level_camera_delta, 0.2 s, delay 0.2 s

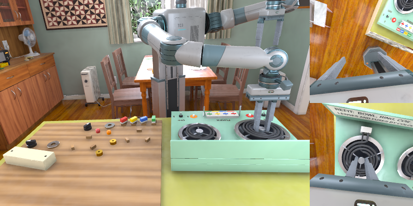R 381 415 671, 0 100 -1, -100 0 7, 27. L 575 178 1095, 0 100 0, -89 0 -46, 128. Base. Camera 507, -2 40 92, 100 5 0

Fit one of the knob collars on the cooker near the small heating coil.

R499499501500500500510 L500500501 B500500500
